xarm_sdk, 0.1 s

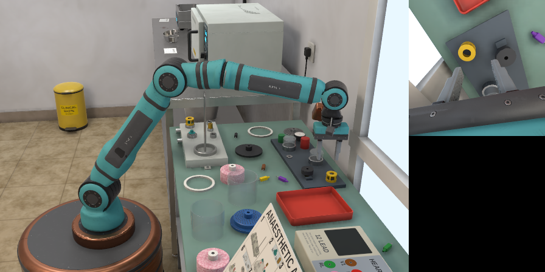R 934 -95 102, 0 1 -100, -100 -5 0, 49. Base. Camera 685 -1605 849, -11 90 -41, 99 11 -1
arm.set_servo_cartesian([933.7, -95.3, 102.4, 179.7, 0.5, -87.0])
arm.set_gripper_position(381)
base.move(0.0, 0.0, 0.0)

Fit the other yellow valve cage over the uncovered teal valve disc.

arm.set_servo_cartesian([952.1, -107.6, 80.5, 179.9, 0.2, -86.9])
base.move(0.1, 0.0, 0.0)
